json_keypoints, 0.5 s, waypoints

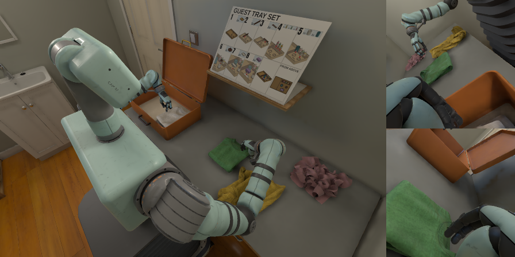R 486 -127 104, 4 10 -99, 31 95 11, 39, tips 12 14 105, 18 65 105, 3 66 105. L 372 377 152, -14 -6 -99, -19 98 -4, 0, tips 18 -37 68, 15 -40 104, 5 -36 63. Base. Camera -16 -378 836, 42 55 -72, 75 -66 -7
{"right": {"points": [481.7, -139.0, 223.3, 477.3, -155.3, 100.8, 495.5, -99.2, 107.1], "thumb": [12.4, 13.7, 104.5], "index": [17.7, 65.3, 105.3], "middle": [3.3, 65.8, 105.1]}, "left": {"points": [388.1, 384.4, 271.0, 369.7, 386.7, 152.0, 373.5, 367.1, 152.7], "thumb": [17.8, -36.7, 67.5], "index": [14.5, -39.6, 104.4], "middle": [4.9, -36.5, 62.8]}, "base": [0.0, 0.0, 0.000]}

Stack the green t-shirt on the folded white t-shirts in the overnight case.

{"right": {"points": [481.7, -139.8, 223.1, 477.3, -155.9, 100.6, 495.4, -100.0, 106.9], "thumb": [12.5, 13.4, 104.5], "index": [17.6, 65.5, 105.3], "middle": [3.3, 65.9, 105.0]}, "left": {"points": [441.0, 195.7, 275.2, 437.3, 196.1, 154.8, 442.1, 176.7, 156.3], "thumb": [18.1, -36.8, 67.5], "index": [14.9, -39.9, 104.7], "middle": [5.0, -36.2, 63.3]}, "base": [0.1, 0.1, 0.000]}
